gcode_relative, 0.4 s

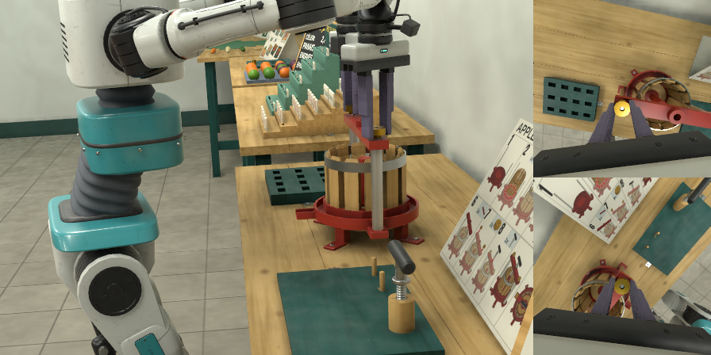R 478 -244 250, 0 0 -100, -97 -24 0, 33. L 539 5 251, 0 0 -100, 9 -100 0, 33. Base. Camera -140 -1562 554, 28 93 -26, 95 -30 -5

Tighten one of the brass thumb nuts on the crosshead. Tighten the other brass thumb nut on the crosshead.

T1 G91 G1 X1.2 Y-0.9 Z-0.3 A0.0 B0.0 C-45.0 S0.0
T2 G91 G1 X-0.4 Y0.5 Z-0.4 A0.0 B0.0 C-45.0 S0.0
